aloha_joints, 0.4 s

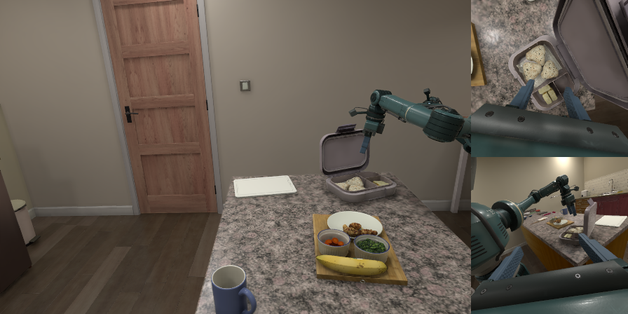R joints 36 24 -10 108 -61 88 -44, 383 -75 255, -27 96 -7, 96 27 1, 110. L joints -31 104 45 112 -85 89 54, 417 406 193, 22 9 -97, 40 -92 1, 59. Torso joints 503. Base. Camera -221 1544 597, 76 -57 -32, -62 -78 -7
[-0.541, 1.820, 0.780, 1.946, -1.475, 1.554, 0.947, 0.53, 0.629, 0.413, -0.174, 1.879, -1.057, 1.530, -0.766, 1.00, 0.503, 0.000, 0.000, 0.000]

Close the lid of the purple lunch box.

[-0.500, 1.877, 0.829, 1.830, -1.393, 1.538, 0.578, 1.00, 0.629, 0.414, -0.174, 1.879, -1.057, 1.531, -0.766, 1.00, 0.503, 0.000, 0.000, 0.000]
